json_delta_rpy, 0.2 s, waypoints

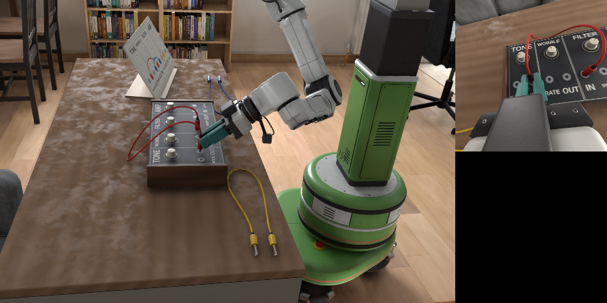R 569 423 93, 80 0 -61, 0 -100 0, 13. Base. Camera 667 1435 655, -13 -85 -50, -99 12 6

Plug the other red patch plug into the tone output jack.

{"arm": {"position": {"x": 0.3, "y": 0.1, "z": -16.7}, "rotation": {"roll": -0.4, "pitch": 1.4, "yaw": -0.7}, "grip": 0.00}}
